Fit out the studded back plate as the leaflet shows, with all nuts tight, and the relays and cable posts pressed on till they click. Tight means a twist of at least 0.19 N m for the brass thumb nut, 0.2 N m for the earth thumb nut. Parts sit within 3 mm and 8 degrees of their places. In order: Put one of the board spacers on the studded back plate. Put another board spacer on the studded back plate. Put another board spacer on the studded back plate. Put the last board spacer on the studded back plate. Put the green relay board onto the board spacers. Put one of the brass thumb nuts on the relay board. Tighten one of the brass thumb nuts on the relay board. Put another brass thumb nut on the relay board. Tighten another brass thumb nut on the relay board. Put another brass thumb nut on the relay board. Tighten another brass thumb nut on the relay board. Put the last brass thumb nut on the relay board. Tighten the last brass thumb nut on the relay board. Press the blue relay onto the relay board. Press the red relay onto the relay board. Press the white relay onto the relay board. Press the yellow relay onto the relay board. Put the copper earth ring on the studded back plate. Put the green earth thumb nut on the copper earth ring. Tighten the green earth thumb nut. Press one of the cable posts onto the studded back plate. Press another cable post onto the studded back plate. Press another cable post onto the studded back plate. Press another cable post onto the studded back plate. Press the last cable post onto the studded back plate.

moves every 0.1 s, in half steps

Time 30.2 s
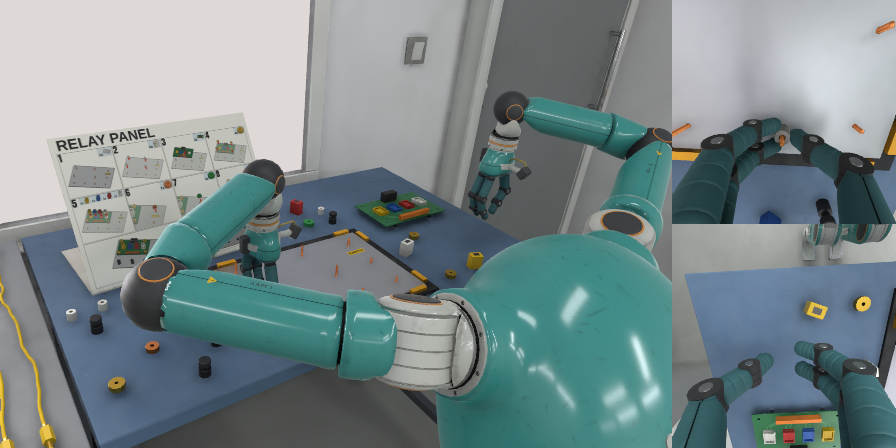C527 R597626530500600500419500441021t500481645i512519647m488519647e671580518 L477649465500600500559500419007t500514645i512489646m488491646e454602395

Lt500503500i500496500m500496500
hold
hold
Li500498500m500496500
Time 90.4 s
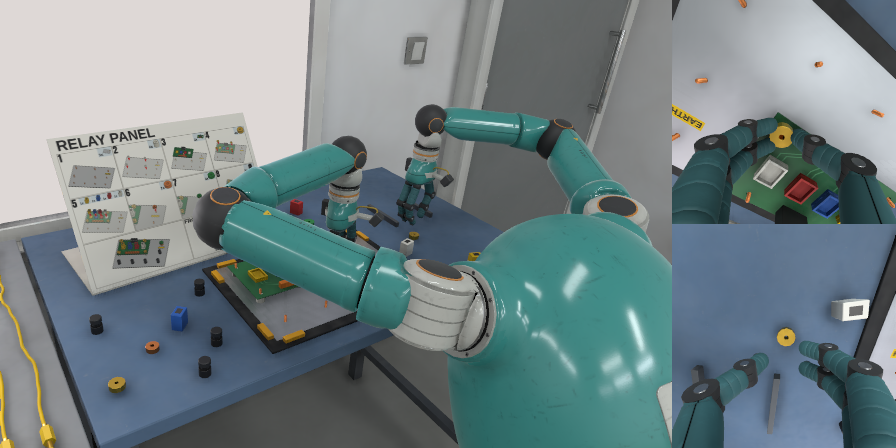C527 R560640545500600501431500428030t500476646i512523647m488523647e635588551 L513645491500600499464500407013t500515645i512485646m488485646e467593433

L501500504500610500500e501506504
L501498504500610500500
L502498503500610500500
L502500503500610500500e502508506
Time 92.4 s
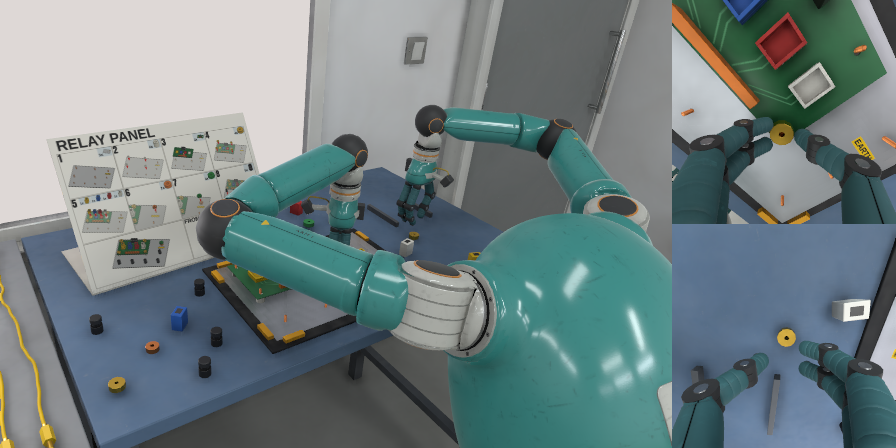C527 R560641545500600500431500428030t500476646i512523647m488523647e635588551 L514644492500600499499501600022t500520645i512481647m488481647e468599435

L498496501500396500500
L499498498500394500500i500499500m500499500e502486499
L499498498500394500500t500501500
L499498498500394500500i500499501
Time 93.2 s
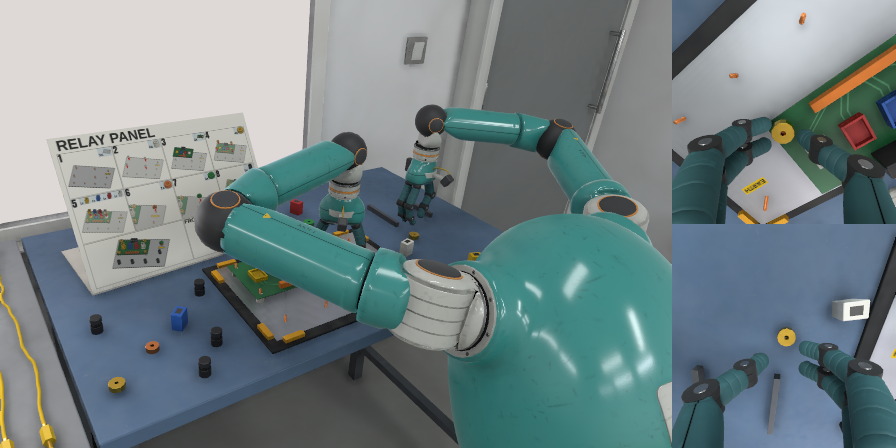C527 R560640545500600501431500428030t500476646i512523647m488523647e635588551 L513643491500600499400500496025t500522645i512479647m488480646e467595434

L502500499502394499500m500499501e500490497
Re502494499 L502500499502394499500
L500500497500394500500
L502498499500394500500
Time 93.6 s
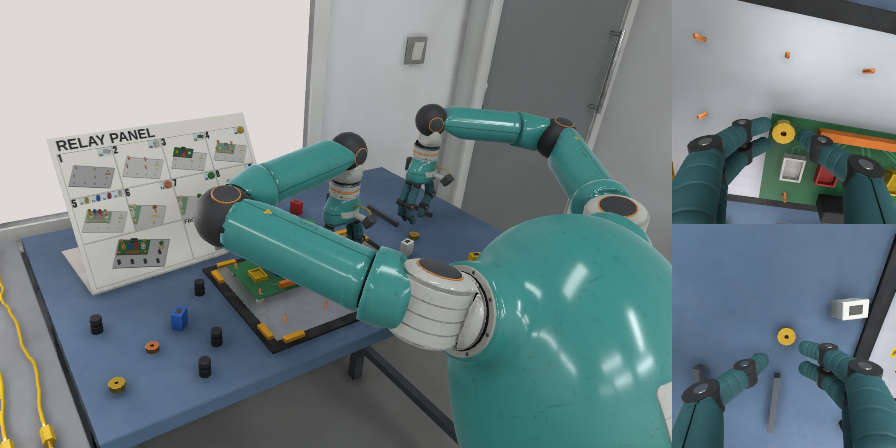C527 R560640545499600501431500428030t500476646i512523647m488523647e635587551 L513643491500600500434500425026t500522645i512479647m488479647e467592433

L502502499500394500500
L500500500500394500500
L500500500500394500500e499488498
L503500500502394499500
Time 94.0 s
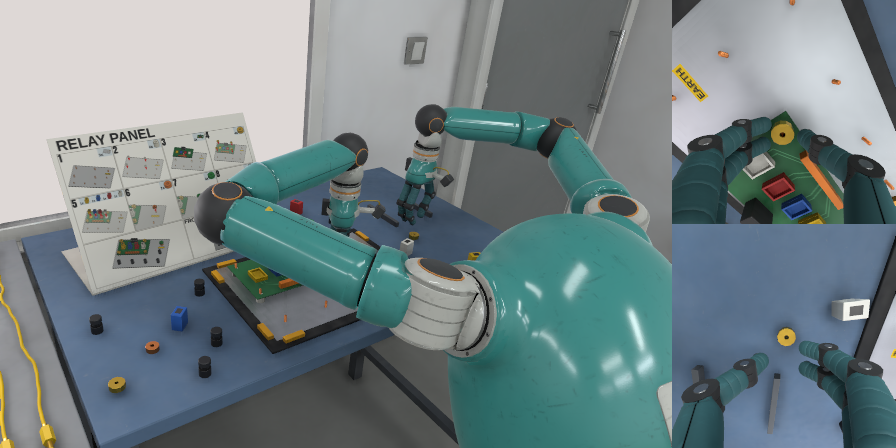C527 R560640545500600501431500428030t500476646i512523647m488523647e635587551 L514643491500600499508499400026t500522645i512479647m488479647e468591433

L503502500502394499500
L501504502500394500500e503490500
L501502502500394500500
L501500502500394500500
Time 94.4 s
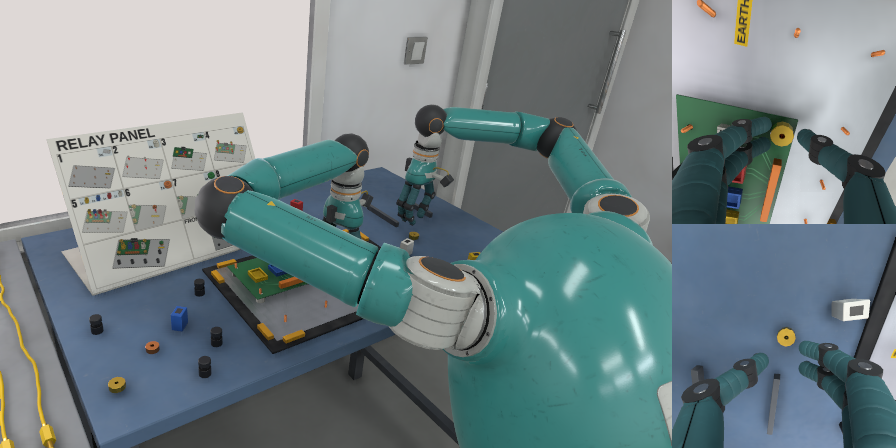C527 R560640545500600501431500428030t500476646i512523647m488523647e635587551 L514644491500600499578500437026t500522645i512479647m488479647e468588433

L501502502500394500500t500497501i500504500m500505500
L501502502500394500500t500491501i500505500m500506500e502488499
L500502500502402499500t500496500i500505500
L500502500502440499500t500494500i500505500m500501500
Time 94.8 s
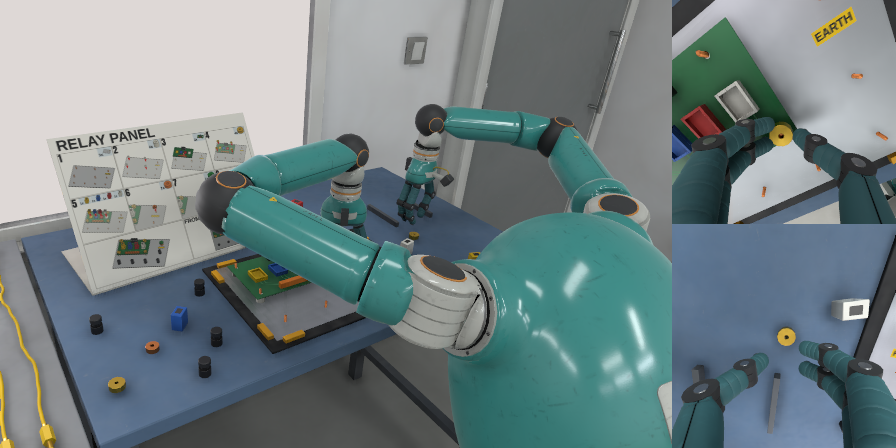C527 R560640545500600501431500428030t500476646i512523647m488523647e635587551 L514644492500600499600500502019t500518646i512482647m488482647e468586433

L500506500500480500500t500495498i500504499m500505498
Lt500485494i500510496m500512495
Lt500478489i500516493m500519492
Lt500476488i500518492m500520492
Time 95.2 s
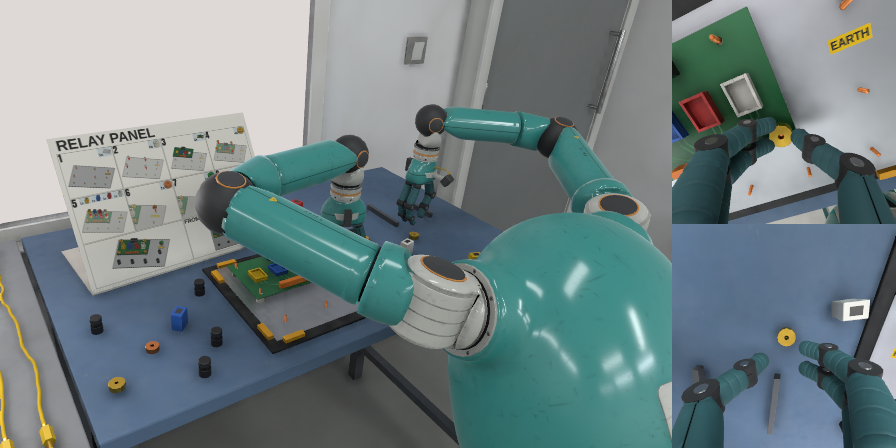C527 R560640545500600501431500428030t500476646i512523647m488523647e635587551 L514644492500600500598500519014t500515645i512485646m488484646e468587433

hold
L500502500500508500500
L500502500500546500500
L499502498500586500500e500504500
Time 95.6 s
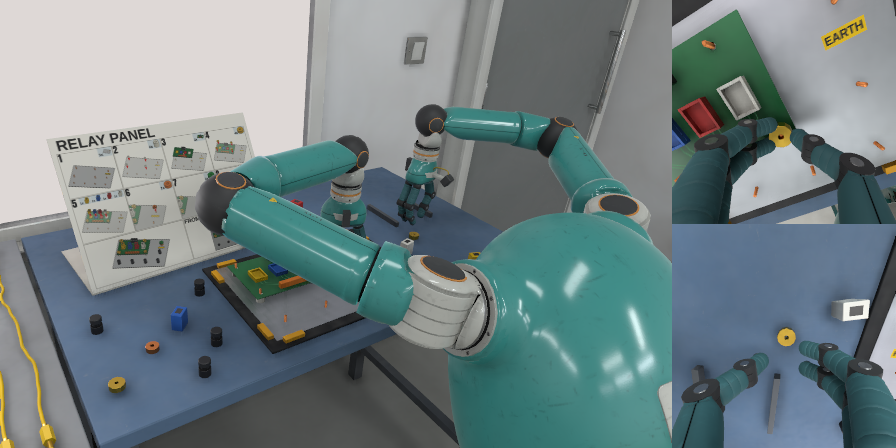C527 R560640545500600501431500428030t500476646i512523647m488523647e635587551 L514644492500600500599500512013t500515645i512485646m488484646e468587433

L499500498500606500500
L499500498500610500500
L499502498500610500500
L498502501500610500500e497510500
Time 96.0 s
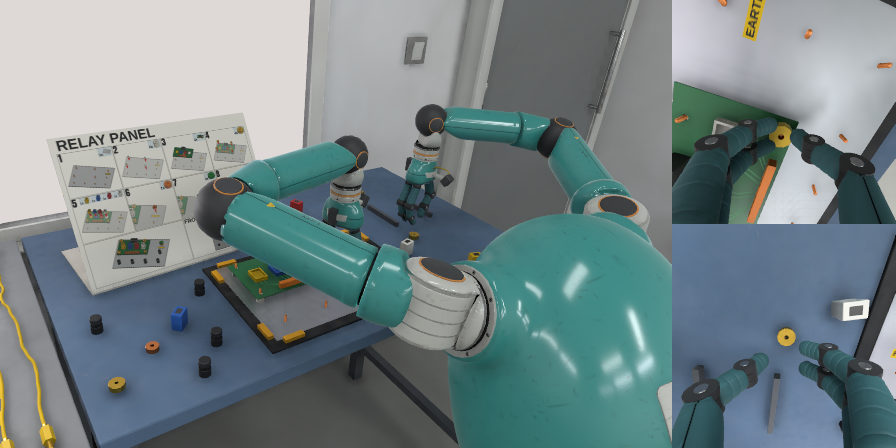C527 R560640545500600501431500428030t500476646i512523647m488523647e635587551 L514644491500600500572500431013t500515645i512485646m488484646e468589432

L498500501500610500500
L498500501500610500500
L498500501500610500500e500508503
L500500503500610500500
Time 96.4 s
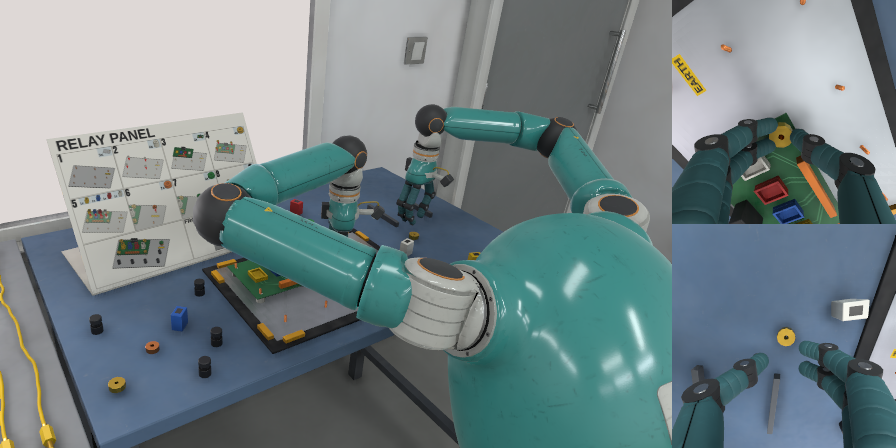C527 R560640545500600501431500428030t500476646i512523647m488523647e635587551 L514644491500600499497499400013t500515645i512485646m488485646e467591433

L500500503501610502500
L500500503500610500500e501508504
L501500504500610500500
L501500504500610500500
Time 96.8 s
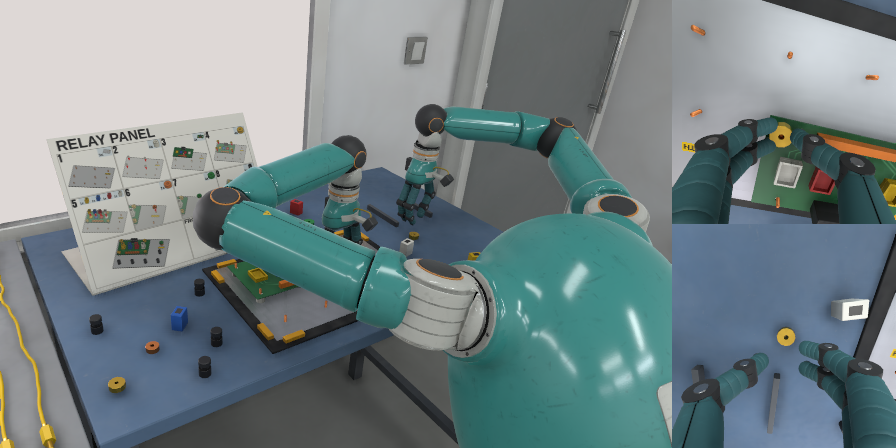C527 R560640545500600501431500428030t500476646i512523647m488523647e635587551 L513644491500600499424500435013t500515645i512485646m488485646e467593433

L501500504500610500500e501508504
L502500503500610500500
L504500505500608500500
L504500505500606500500e501506504
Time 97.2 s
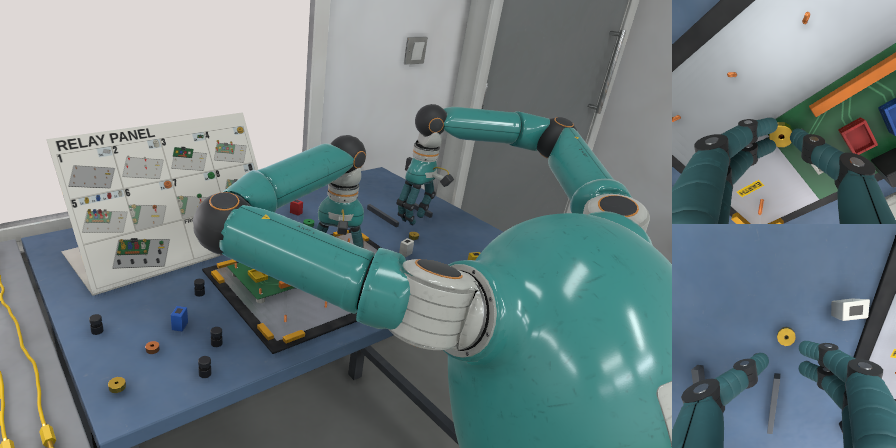C527 R560640545500600501431500428030t500476646i512523647m488523647e635587551 L513645491500600499401500512013t500515645i512485646m488485646e467596434

L504500502500592500500
L504500502500576500500
L504500502500566500500
L503500500500564500500
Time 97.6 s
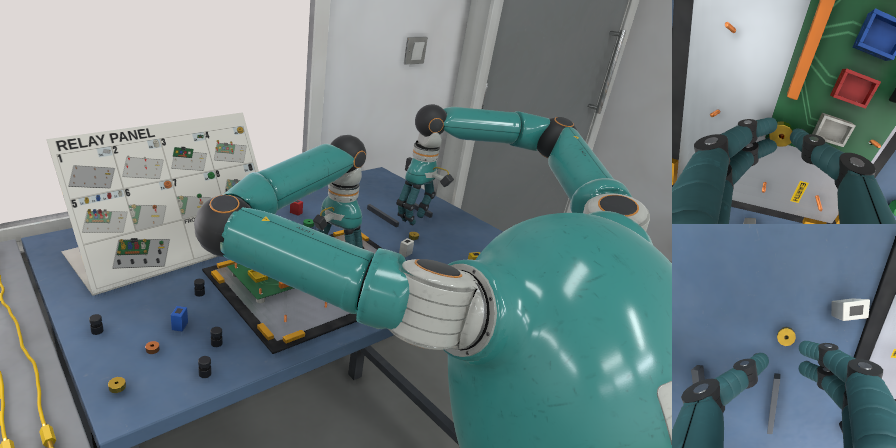C527 R560640545500600501431500428030t500476646i512523647m488523647e635587551 L513645492500600499422500562012t500515645i512485646m488486646e467597434

L503500500500566500500
L503500500500566500500e500498500
L503500500500564500500m500516493
L503500500500562500500
